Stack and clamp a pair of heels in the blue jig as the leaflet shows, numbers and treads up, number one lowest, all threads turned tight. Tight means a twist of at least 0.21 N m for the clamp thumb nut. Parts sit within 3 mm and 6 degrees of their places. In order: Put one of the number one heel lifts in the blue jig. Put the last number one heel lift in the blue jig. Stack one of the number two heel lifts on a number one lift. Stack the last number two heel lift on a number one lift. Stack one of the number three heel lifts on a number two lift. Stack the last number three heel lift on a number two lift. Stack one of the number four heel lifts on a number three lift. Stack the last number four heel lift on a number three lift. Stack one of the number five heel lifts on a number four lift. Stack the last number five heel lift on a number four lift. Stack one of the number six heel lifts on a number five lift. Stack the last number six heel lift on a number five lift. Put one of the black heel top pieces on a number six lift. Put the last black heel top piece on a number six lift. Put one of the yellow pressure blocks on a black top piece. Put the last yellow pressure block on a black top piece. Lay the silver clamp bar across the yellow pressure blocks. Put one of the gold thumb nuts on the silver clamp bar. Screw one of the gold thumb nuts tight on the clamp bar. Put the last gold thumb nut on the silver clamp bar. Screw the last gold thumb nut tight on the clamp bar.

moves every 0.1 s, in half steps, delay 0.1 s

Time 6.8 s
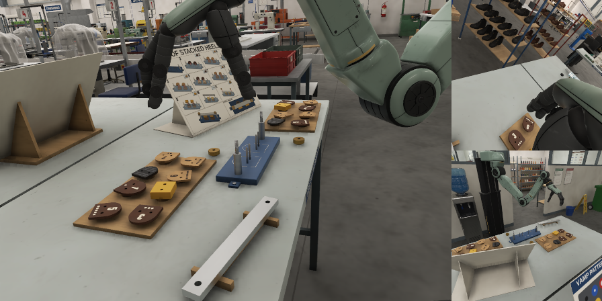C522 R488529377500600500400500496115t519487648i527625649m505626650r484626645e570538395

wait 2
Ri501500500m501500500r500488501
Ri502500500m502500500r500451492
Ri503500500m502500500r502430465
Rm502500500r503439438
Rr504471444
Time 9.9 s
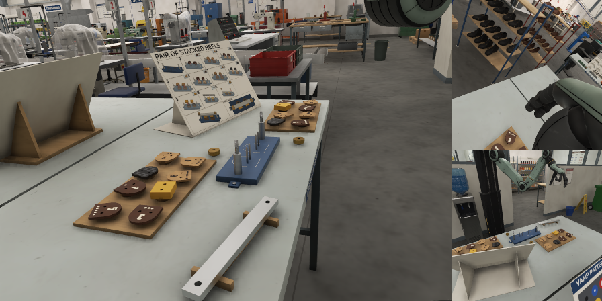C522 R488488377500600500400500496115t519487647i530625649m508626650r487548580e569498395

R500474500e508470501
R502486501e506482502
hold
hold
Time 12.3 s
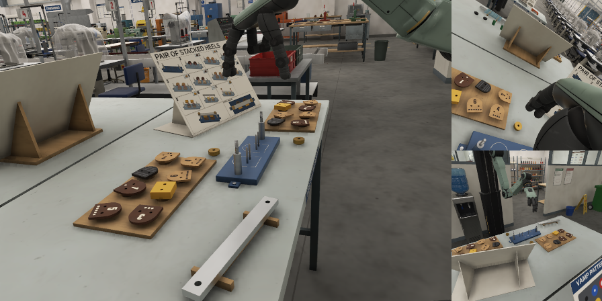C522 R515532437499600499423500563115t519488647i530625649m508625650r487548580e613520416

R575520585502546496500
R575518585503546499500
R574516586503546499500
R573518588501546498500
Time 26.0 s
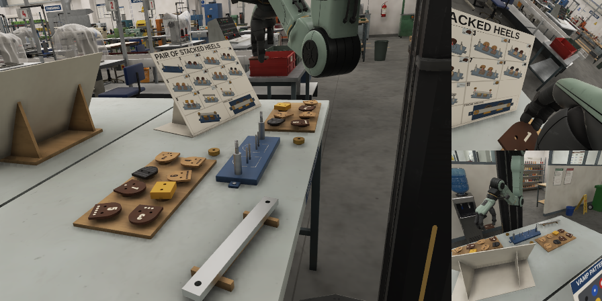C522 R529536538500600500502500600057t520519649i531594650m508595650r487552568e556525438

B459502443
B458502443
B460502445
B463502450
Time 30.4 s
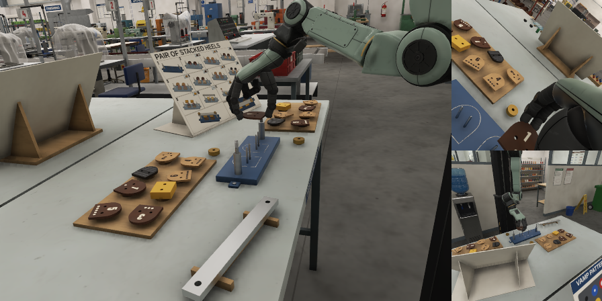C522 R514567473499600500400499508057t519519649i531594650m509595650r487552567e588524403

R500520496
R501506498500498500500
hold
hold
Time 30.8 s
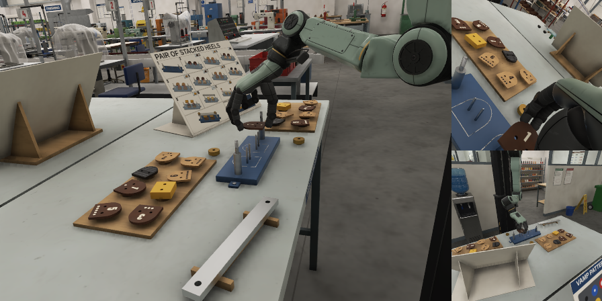C522 R514572472500600500400500500057t519519649i531594650m509595650r487552567e587525404

R501504498500502500500
R501510498500504500500
R501514498500504500500
R501516498
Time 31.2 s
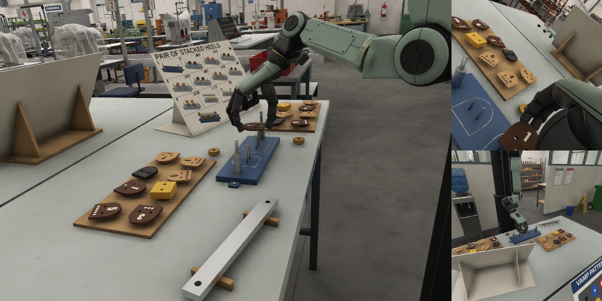C522 R514573472500600500400500501057t519519649i531594650m509595650r487552567e587524403

R500514500
R500512500
R500512500
R500512500
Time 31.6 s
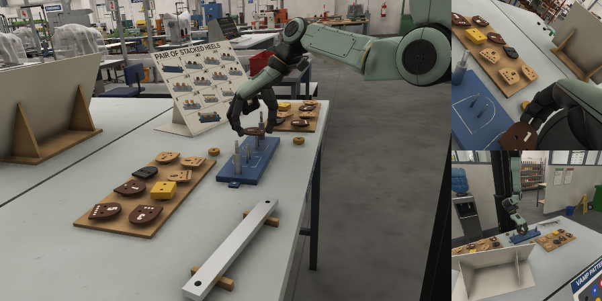C522 R514576472500600500400500502057t519519649i531594650m509595650r487552567e588524402

R500514500
R500518500
R500522500
R500522500
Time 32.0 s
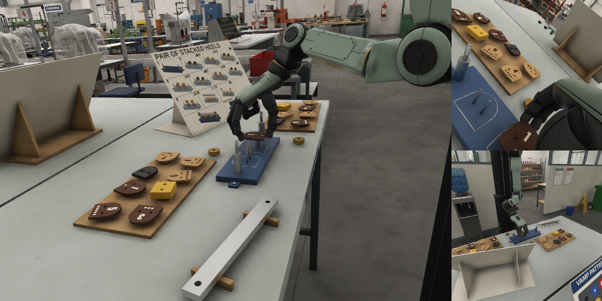C522 R514580472500600500400500502057t519519649i531594650m509595650r487552567e588524402

R500520500
R500518500
R500514500
Rt501512498i499494499m500494499
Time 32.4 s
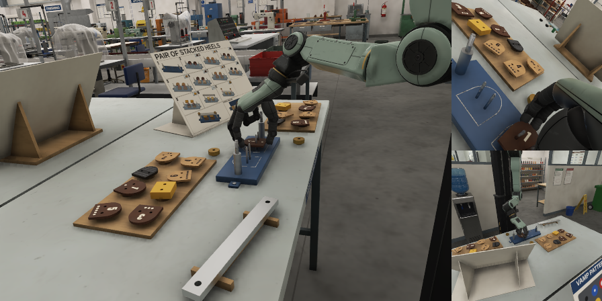C522 R514584472500600500400500502057t519519649i531594650m509595650r487552567e588524402

R498502499t500504500i500498500m500498500
Rt500499500i500501500m500501500
R500500500
Ri500501500m500501500
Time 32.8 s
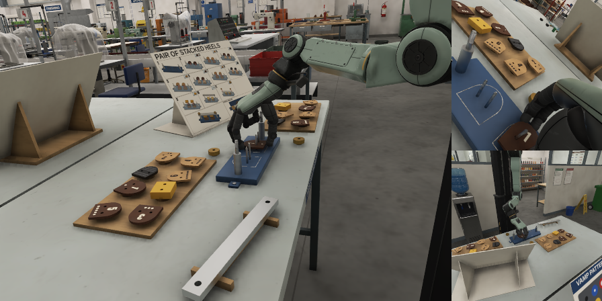C522 R514585472500600500400500502059t519517649i531595650m509596650r487552567e588524402

Rt500499500i500501500m500501500
Rt500497500i500503500m500503500
Ri500504500m500504500
Rt500497500i500502500m500502500
Ri500501500r500498505
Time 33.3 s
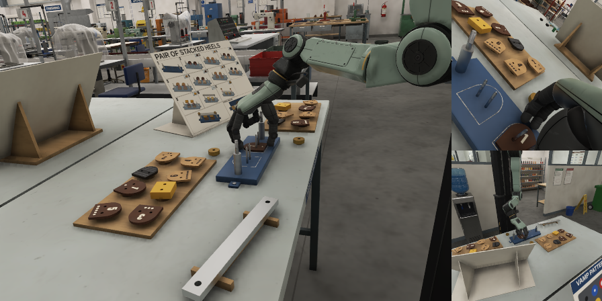C522 R514585472500600500400500502065t519514649i531598650m509599650r487552567e588524402

Rt500499500r500497507
Rr500497509
Rr500499507
Rr500500505
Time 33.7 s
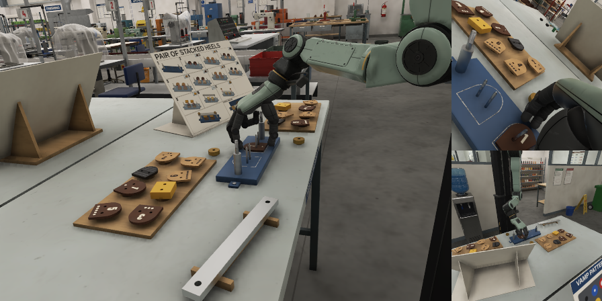C522 R514585472500600500400500502068t519513649i531599650m509600650r487549574e588524402

Rr500500503
R499496497t500502500i500498500m500498500r500500502
R493478491500496500500t500503500i500499500m500499500
R485460480500494500500t501508500i499496500m499497500r500500499
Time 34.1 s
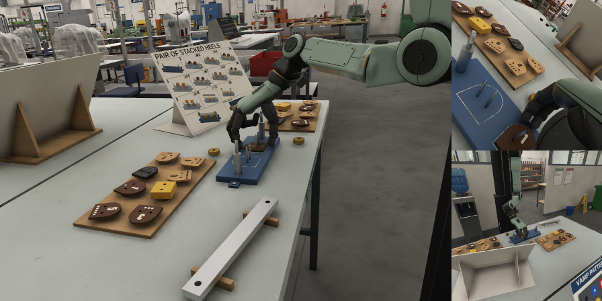C522 R514585472500600500400500502067t519513649i531599650m509599650r487549579e588524402

R461456459500492500500t500501500i500499500m499500500r500500501
R440462437500490500500t500505500i500497500m500496500r500500499
R426472424500484500500t500498500i500501500m500499500r500500501
R418482423499476502500t500498500
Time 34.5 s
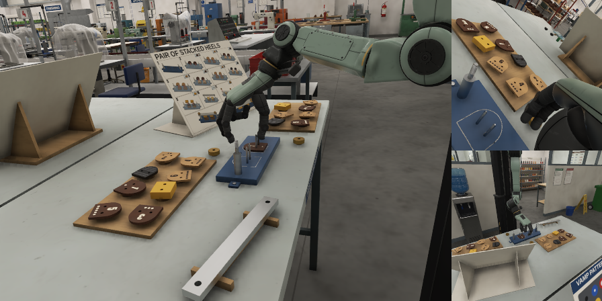C522 R506576463500600500400500496060t520517649i531596650m508597650r487549580e589524402

R412488427497466501500i500501500m500501500
R407492432497458501500
R403494436497450501500
R402494438497444501500
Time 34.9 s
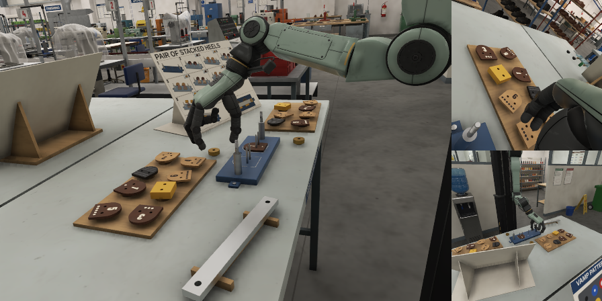C522 R487573447501600501404501472062t520516649i531597650m508596650r487549580e583525410

R402492440497444501500
R398490443497448503500
R398490443497450503500
R404492445499452502500
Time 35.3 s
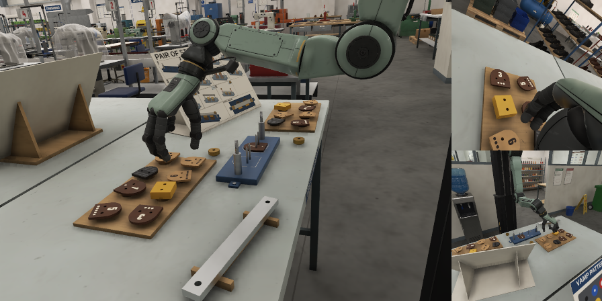C522 R465572433501600500424501435062t519516649i531597650m508597650r487549580e561522420

R414500452499458502500
R428510460497464501500
R454520476497474501500
R477524488499484502500
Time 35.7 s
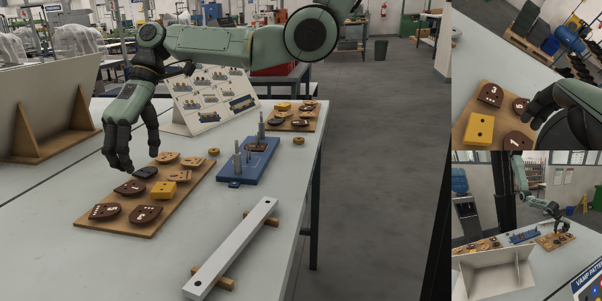C522 R446572422501600500449501414062t519516649i531597650m508597650r487549580e538512424

R493516497
R500504500499498502500
hold
hold
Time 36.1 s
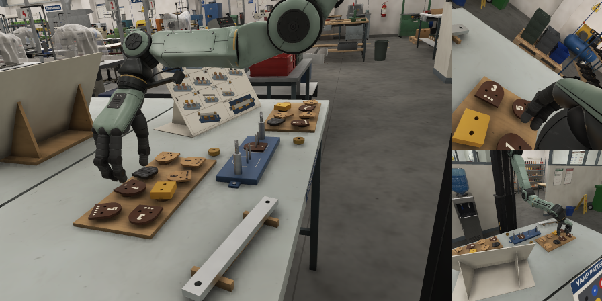C522 R443575421501600500456500410062t520516649i531597650m508597650r487549580e533510425

R498512499499508502500t500498500i500501500m500502500
R497524497500516500500
R498530495500518500500
R499530497502514501500
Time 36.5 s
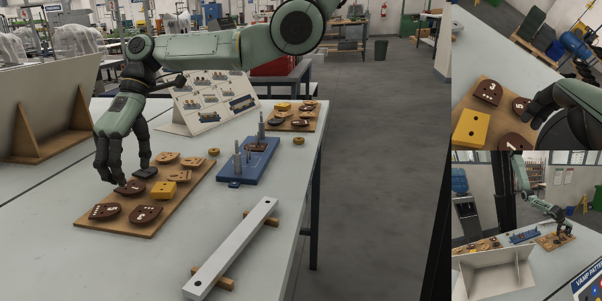C522 R442578420501600499450500413064t519515649i531597650m508598650r487549580e534510425

R501528498
R500524500
R500520500499500502500
R500516500t500502500i500498500m500498500
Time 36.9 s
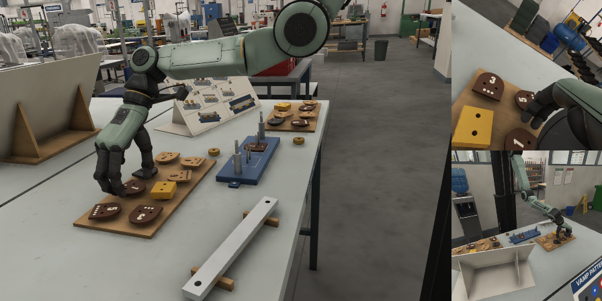C522 R442584420501600500445500416065t519514649i531598650m508598650r487549580e535511424

R500510500t500506500i500495500m500495500
Rt500509500i500491500m500491500
Rt500511500i500490500m500490500
R500502500t500499500i500495500m500499500
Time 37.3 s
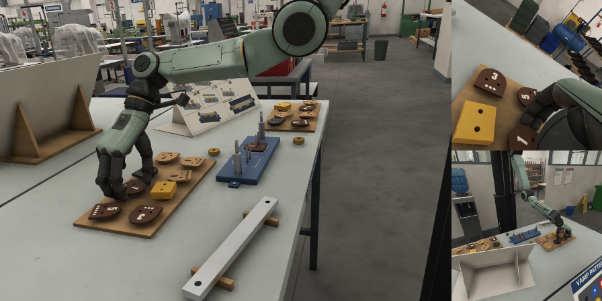C522 R442587420500600500445500417056t519519649i531593650m508594650r487549580e535511424

Rt500500499i500500499m500499500
Rt500507499i500498500m500497499r500500498
Rt501514498i499496499m500494498r500500496
R500500500t501517498i499493499m500492498
R502492501500506500500t501515498r500500496
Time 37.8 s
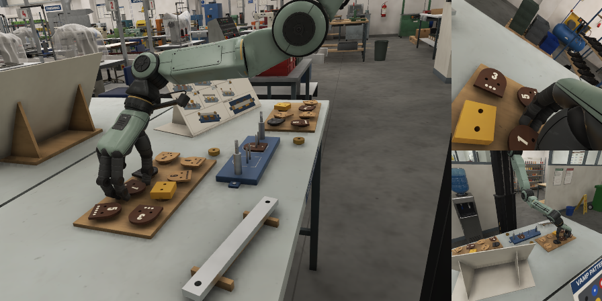C522 R442587420500600500445500416052t520520649i531589650m508592650r487549578e535511424

R504480502500518500500t501516498i499493499m500491498r500500497
R511472505500532500500r500500497
R520470509500544500500r500500497
R527474514500554500500r500501497
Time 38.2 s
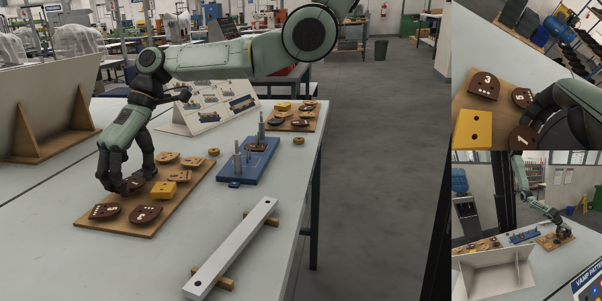C522 R443583421500600500434500425050t520521649i531588650m508592650r487549574e541514422

R530480517500558500500
R533486519500560500500r500501497
R536488518500562500500
R538490518500560500500
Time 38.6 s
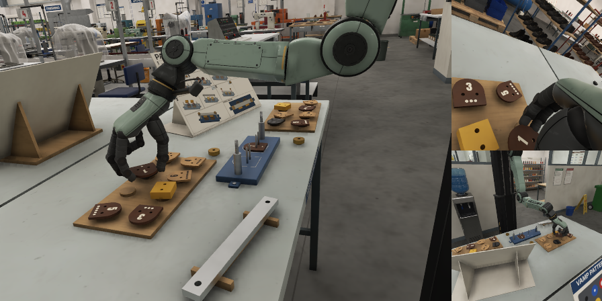C522 R450578424500600499409500460050t520521649i530588650m508592650r487550570e558521417

R539492521502560501500t500515498r500501498
R541494522503560499500
R543494521501560498500
R545494522500560500500
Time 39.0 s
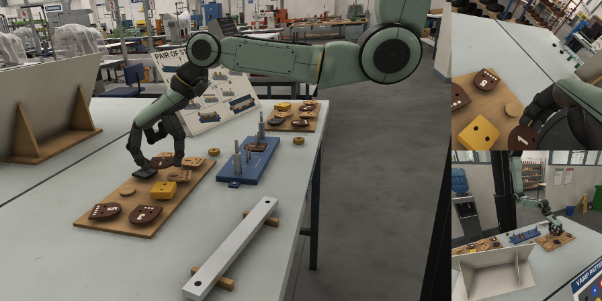C522 R458576429500600499400500505050t520521649i530588650m508592650r487551568e572524412

R551492524502560501500
R554492526503560499500
R558490527501562498500
R561490526501562498500
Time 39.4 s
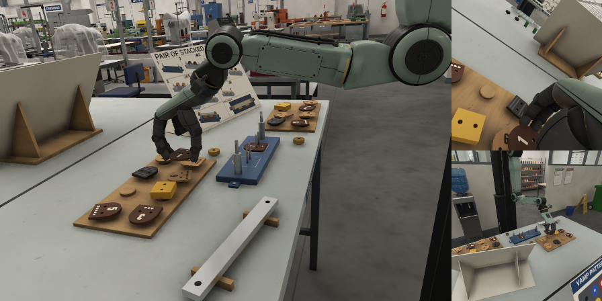C522 R470574434499600499413499550050t520521649i530588650m508592650r487551567e583525409

R562490527501560498500
R562488527501560498500
R562488527501560498500
R561488526502560496500
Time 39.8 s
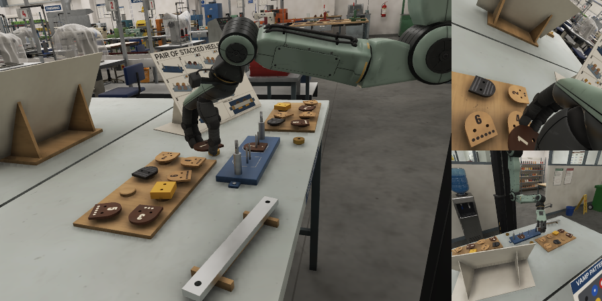C522 R483572440498600499445500584050t520521649i530588650m508592650r487551567e590525409

R559490525500562496500
R555494524499560497500
R551500522502560496500
R544508519502556496500
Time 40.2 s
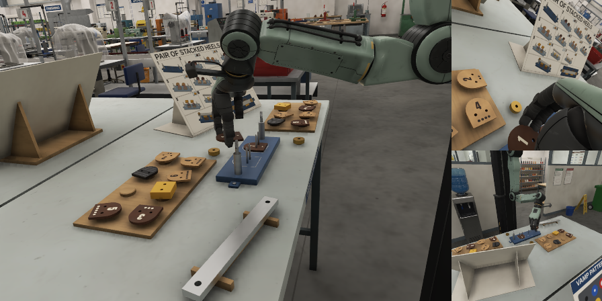C522 R496569446498600500489500599050t520521649i530588650m508592650r487551567e590525409

R533514514499548497500
R520520509499538497500
R511524505502526496500
R506520502501516498500
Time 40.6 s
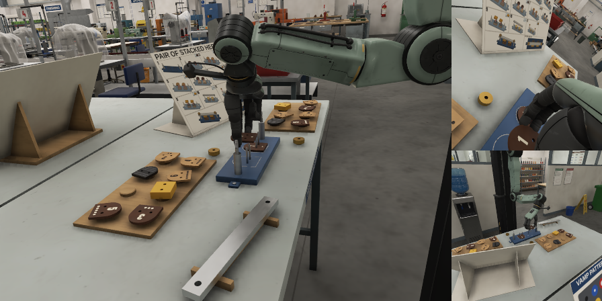C522 R504572449499600500526500597050t520521649i530588650m508592650r487551567e586525409

hold
hold
hold
R498500504499498497500
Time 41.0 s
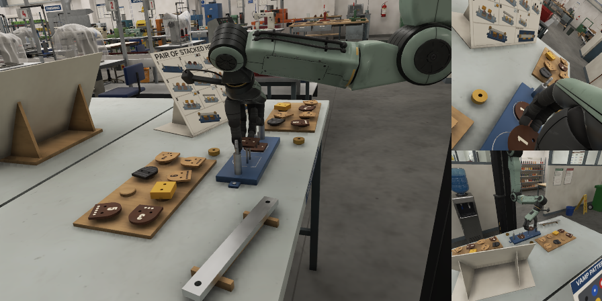C522 R505574449499600501533500595050t520521649i530588650m508592650r487551567e585525409

R496500509497496497500
R499502508
R500504504
R502508501
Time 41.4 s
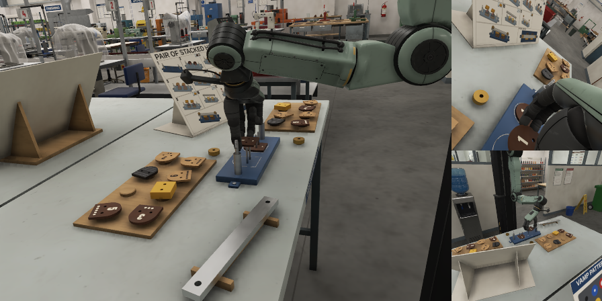C522 R504575450501600499531501595050t520521649i530588650m508592650r487551567e584525409

R500510500
R500512500
R500512500
R500520500
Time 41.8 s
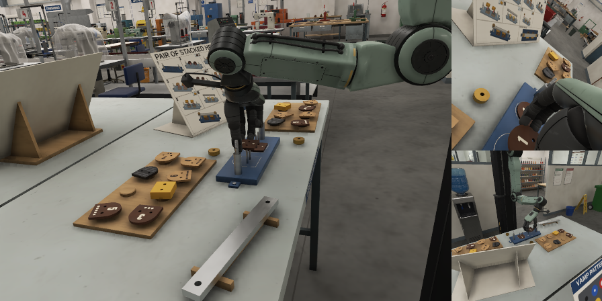C522 R505577451501600499531500595050t520521649i530588650m508592650r487551567e584525409

R500528500
R500530500
R500528500
R500518500
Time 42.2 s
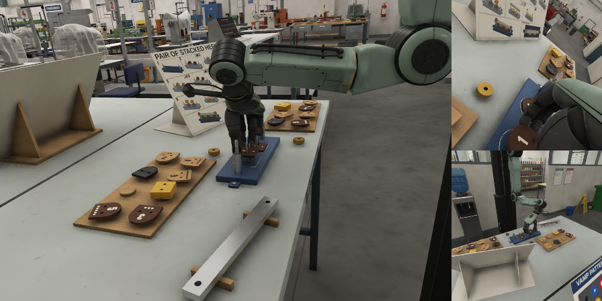C522 R504582451501600499531500595050t520521649i530588650m508592650r487551567e584525409

R500508500t500512498i500495499m500493498r500501500
Rt500504500i500498500m500498500r500501500
Rt500499500i500501500m500501500r500499500
Rr500499500
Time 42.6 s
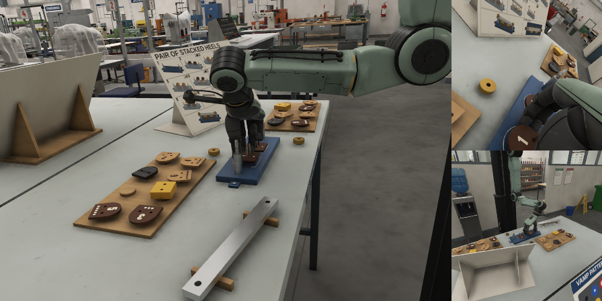C522 R504585451501600499531500595051t520520649i531588650m508592650r487552567e584525409

Ri500501500m500501500
Rt500499500i500501500m500501500
Rt500498500i500503500m500503500
Rt500497500
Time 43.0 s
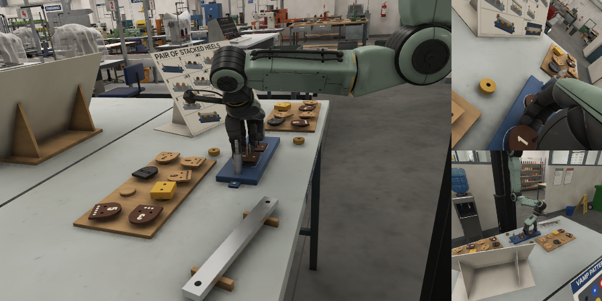C522 R505585451501600499531500595054t520518649i531590650m508594650r487551567e584525409

Rt500498500i500503500m500501500r500500502
Rt500500499i500502500m500499500r500499506
Rt500501500i500502500r500498509
Rr500498508
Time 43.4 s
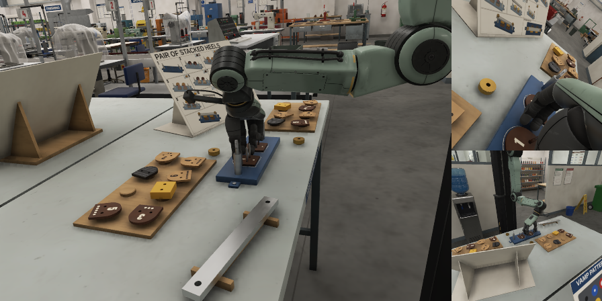C522 R505585451501600499531500595059t520516649i531593650m508596650r487550570e584525409

Rr500499506
hold
Rr500500502
R498496499500498500500t500499500i500502500m500502500
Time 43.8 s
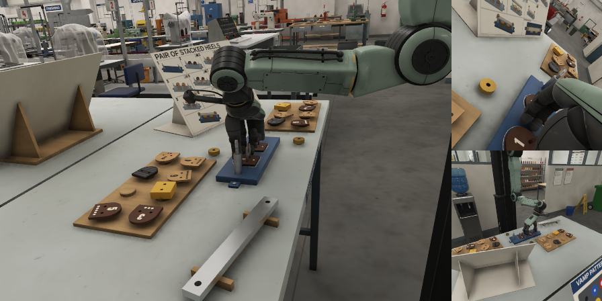C522 R505585451501600499531500595058t520517649i531594650m508595650r487548578e584525409

R492478503502488501500t500497500i500503500m500503500r500500501
R482462507502474501500i500503500
R461464516502458501500
R440476522499446502500
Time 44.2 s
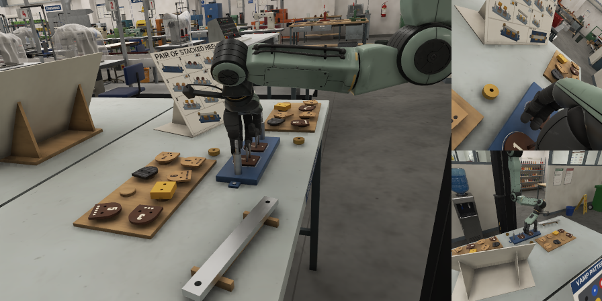C522 R501580452501600500517500599064t519515649i531597650m508597650r487548580e585525409

R429488524499440502500
R427494523502438501500
R428496521502438501500
R431494518501438503500
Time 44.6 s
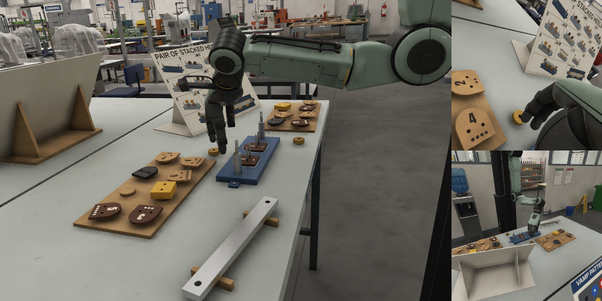C522 R488577456501600500477500597064t519514649i531597650m508598650r487548580e583525409

R431492518500438504500
R429490517499440502500
R427490518499442502500
R424492519501442503500
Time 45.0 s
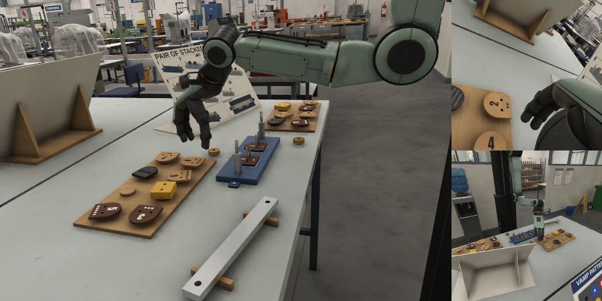C522 R473576461501600500435501576064t519514649i531598650m508598650r487548580e576524412

R431498518500446504500
R439506515498452504500
R458514512499462502500
R475522507499474502500
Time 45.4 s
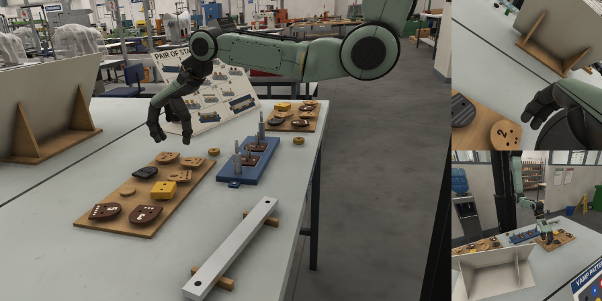C522 R457576464500600500410500543064t519514649i531598650m508598650r487548580e564522419

R488520502499486502500
hold
hold
R502506496
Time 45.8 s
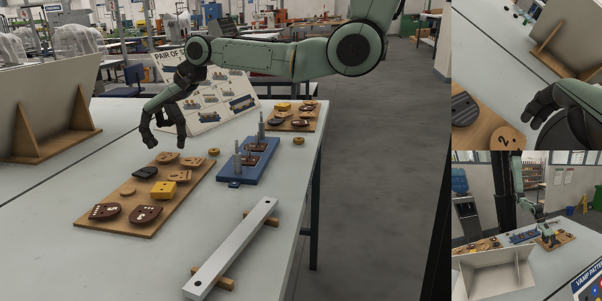C522 R454579465500600500405500531064t519514649i531598650m508598650r487548580e561521421

R501512494500504500500
R501514494
R500514496500504500500
R499518497
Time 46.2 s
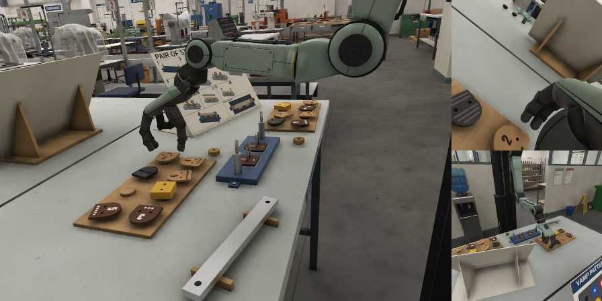C522 R454581465500600500406500533064t519514649i531598650m508598650r487548580e561522421

R501522498
R500520500
R500516500t500503500i500498500m500498500
R500510500t500506500i500495500m500494500
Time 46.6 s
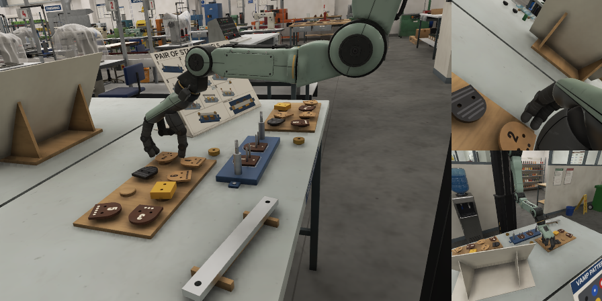C522 R454585464500600500406500534064t519514649i531598650m508598650r487548580e561522420

R500506500t500509500i500491500m500491500
Rt500511500i500490500m500490500
Rt500499500i500499500m500499500
Rt500505499i499499500m500498499r500500499
